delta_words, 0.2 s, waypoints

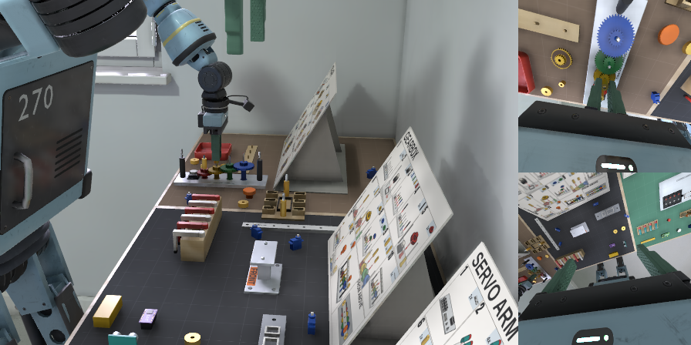R -16 121 857, 0 100 0, -24 0 -97, 110. L -111 521 1534, -1 100 1, -10 1 -99, 12. Base. Camera 600, 0 35 94, 100 0 0

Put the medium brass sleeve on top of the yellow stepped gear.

R right 0 L down 9 close 11
